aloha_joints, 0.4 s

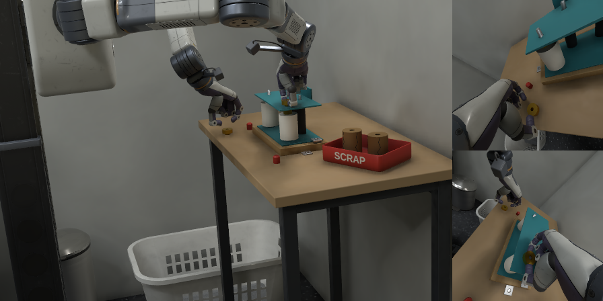R joints 95 34 -113 92 -63 37 142, 547 -52 112, 0 0 -100, 16 99 0, 10, tips 10 29 106, 19 64 107, 6 45 63, -10 43 56, -22 42 51. L joints 87 39 -124 127 34 -86 131, 438 177 26, 0 0 -100, -89 -47 0, 22, tips 16 -21 106, 17 -72 108, 6 -44 74, -10 -40 66, -21 -39 60. Torso joints 698. Base. Camera -4 -1795 540, 21 94 -28, 97 -24 -8
[1.515, 0.674, -2.170, 2.211, 0.587, -1.504, 2.289, 0.23, 0.016, -0.021, 0.106, 0.017, -0.072, 0.108, 0.006, -0.044, 0.074, -0.010, -0.040, 0.066, -0.021, -0.039, 0.060, 1.660, 0.587, -1.973, 1.604, -1.097, 0.653, 2.471, 0.11, 0.010, 0.029, 0.106, 0.019, 0.064, 0.107, 0.006, 0.045, 0.063, -0.010, 0.043, 0.056, -0.022, 0.042, 0.051, 0.698, 0.000, 0.000, 0.000]

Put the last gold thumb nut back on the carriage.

[1.478, 0.662, -2.181, 2.176, 0.553, -1.487, 2.299, 0.23, 0.016, -0.021, 0.106, 0.017, -0.072, 0.108, 0.006, -0.044, 0.075, -0.010, -0.040, 0.066, -0.021, -0.039, 0.060, 1.593, 0.567, -1.879, 1.515, -1.017, 0.800, 2.232, 0.00, 0.011, 0.031, 0.105, 0.019, 0.062, 0.106, 0.006, 0.045, 0.063, -0.011, 0.043, 0.055, -0.022, 0.042, 0.051, 0.699, 0.000, 0.000, 0.000]
